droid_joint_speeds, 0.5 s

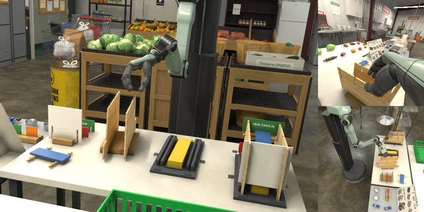R joints -12 5 121 -29 -81 68, 632 32 254, 46 19 -87, 57 -81 12, 27, tips 20 33 148, 27 79 150, 5 79 150, -16 80 146. Torso joints 751. Base. Camera 1909 780 624, -86 -42 -29, -46 88 7

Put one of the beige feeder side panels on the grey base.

[0.03, 0.00, -0.06, 0.02, 0.02, 0.10, 0.77, 0.000, 0.000, 0.000, 0.000, 0.000, 0.000, 0.000, 0.000, 0.000, 0.000, 0.000, 0.000, 0.000, 0.000, 0.000, 0.000]
